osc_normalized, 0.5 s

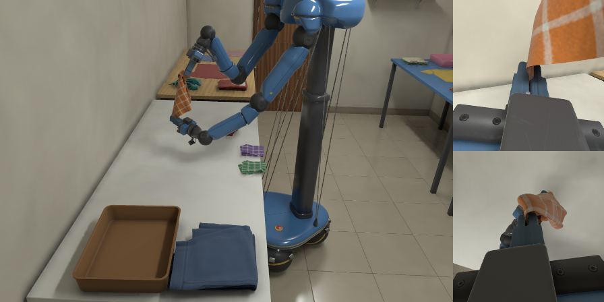R 607 24 425, 52 19 -83, 6 -98 -19, 2. L 686 27 190, 64 -74 21, -75 -66 0, 6. Base. Camera 825 1898 950, -20 -87 -45, -98 21 2

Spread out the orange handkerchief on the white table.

[-0.003, -0.124, -0.031, -0.025, -0.005, -0.008, 0.91, -0.045, 0.079, 0.123, 0.275, 0.085, 0.022, 0.92, 0.000, 0.000, 0.000]
